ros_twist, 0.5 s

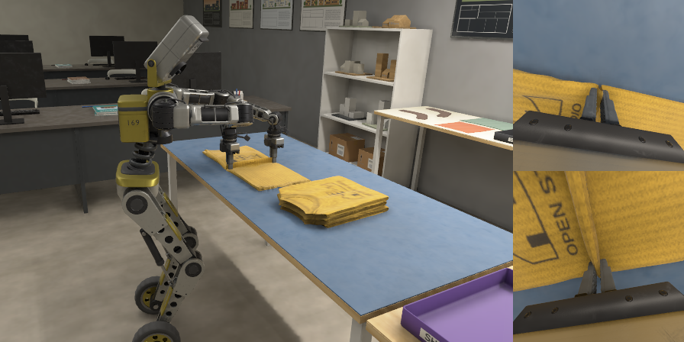R 342 107 17, 0 0 -100, 28 -96 0, 8. L 572 172 17, 0 0 -100, 28 -96 0, 8. Base. Camera 12 -1770 646, 23 92 -32, 97 -23 3

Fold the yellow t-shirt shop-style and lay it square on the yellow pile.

right_twist: {linear: {x: -0.009, y: 0.033, z: 0.027}, angular: {x: 0.08, y: 0.02, z: 0.00}}
right_gripper: {position: 0.008}
left_twist: {linear: {x: -0.010, y: 0.033, z: 0.026}, angular: {x: 0.06, y: 0.02, z: 0.00}}
left_gripper: {position: 0.008}
cmd_vel: {linear: {x: 0.000, y: 0.000}, angular: {z: 0.000}}
